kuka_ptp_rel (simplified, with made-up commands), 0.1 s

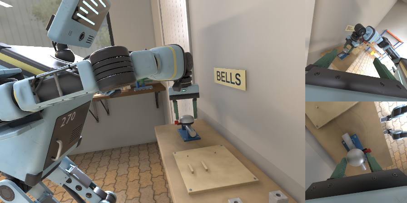R joints 130 3 -99 67 -77 87 155, 568 16 80, 0 0 -100, -100 4 0, 59. L joints 20 69 36 137 -60 47 -2, 402 255 267, 51 -84 -19, -76 -55 35, 110. Torso joints 374. Base. Camera 558 -683 315, -16 96 -23, 98 13 -13

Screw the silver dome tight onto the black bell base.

R: PTP_REL {A1 -0.39, A2 0.11, A3 0.74, A4 0.09, A5 -0.68, A6 0.42, A7 -11.71}
